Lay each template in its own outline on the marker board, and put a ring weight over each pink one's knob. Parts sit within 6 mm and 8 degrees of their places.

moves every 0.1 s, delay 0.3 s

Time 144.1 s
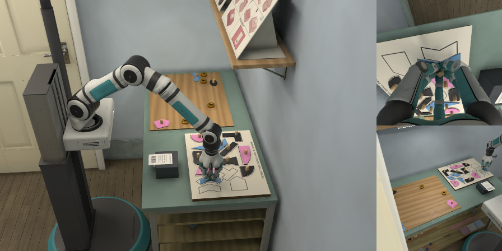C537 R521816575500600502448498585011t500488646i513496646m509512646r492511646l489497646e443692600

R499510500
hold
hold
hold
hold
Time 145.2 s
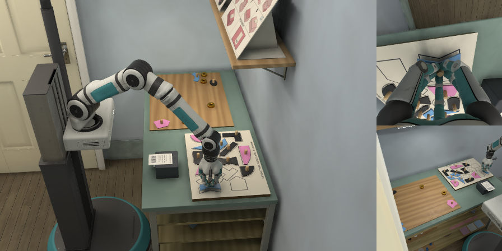C537 R520823573501600502446499584011t500488646i513496646m509512646r492511646l489497646e445696599

R499512500500501500500t500509495i488505493m492489492r509489492l513504492
R499510501t500503499i496502498m497496498r503496498l504501498
R499505501t500499500i501500500m501500500r500501500l499500500
hold
Rt500499499m500500499r500501499
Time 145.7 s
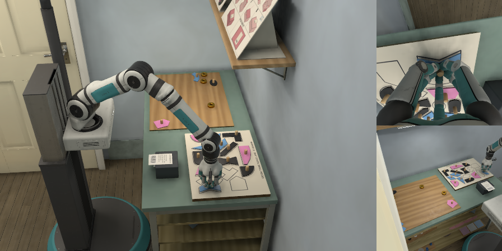C537 R520826574501600502447499585011t500488646i513496646m509512646r492511646l489496646e446697598

R499501500i501500499m500501499r500501499l499500499
Rt500497500i503499500m501503500r498502500l497499500
Rt500492500i507498500m504506500r496506500l492497500
Rt500489500i510497500m506508500r494508500l489496500
Rt500492500i507498500m504506500r496506500l492497500
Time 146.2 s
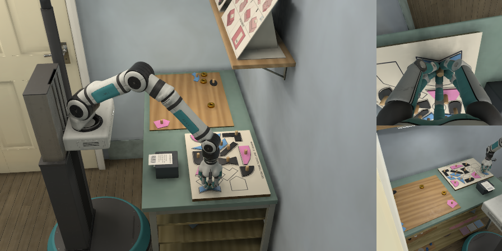C537 R520827574501600502447499585015t500486646i515495646m510514646r491513646l487496646e447698598

R499498500i503499500m502502500
R499491500i500500501m500500501
R499482500
R499474500
R498471501
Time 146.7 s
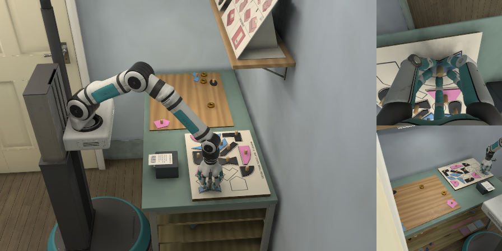C537 R520827574501600502447499585034t500475646i524493646m515521646r486520646l477492646e447698598

R496472506500502500500
R493475513500504500500
R489479522500507500500
R484485530500510501500
R480492539500511501500
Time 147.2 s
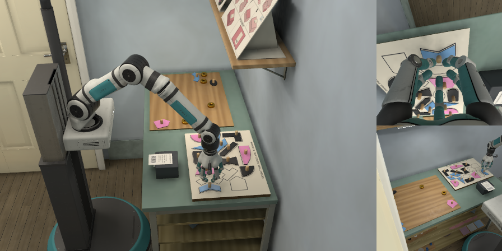C537 R519813575501600502449499586034t500475646i523493647m515520647r486520646l477492646e442691600

R477497546500512501500
R475499549500512500500
R475499549500512500500
R475499549501512500500
R475499549501512501500
